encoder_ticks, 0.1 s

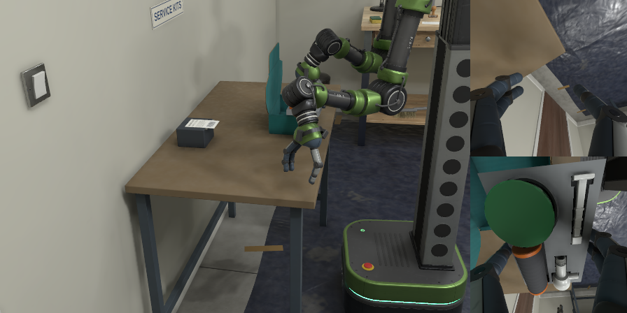R joints -46 2 117 -27 -88 -130, 410 63 939, 2 14 -99, -99 13 0, 111, tips 0 -64 145, 12 64 146, -12 64 147. L joints 35 9 101 -41 -101 -88, 420 548 895, 18 13 -98, -70 71 -3, 79, tips 0 48 146, 12 -48 147, -12 -48 147. Torso joints 657. Base. Camera 391 1915 1596, 14 -89 -43, -99 -14 -4
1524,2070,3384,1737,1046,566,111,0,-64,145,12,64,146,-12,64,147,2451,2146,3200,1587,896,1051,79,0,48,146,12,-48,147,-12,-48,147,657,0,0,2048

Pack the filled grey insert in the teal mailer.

1524,2075,3378,1736,1045,565,96,0,-47,148,12,48,148,-12,49,149,2452,2150,3192,1588,898,1053,80,0,49,146,12,-48,147,-12,-48,147,657,-31,-24,2013
